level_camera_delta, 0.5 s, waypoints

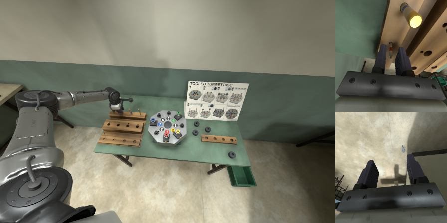R 419 366 -212, 0 100 0, 100 0 -3, 61. L -356 679 513, 0 100 0, 4 0 -100, 22. Base. Head 40 54. Camera 767, 0 80 59, 100 0 0

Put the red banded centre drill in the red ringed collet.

L500516500500500500478 B500500500 E500500
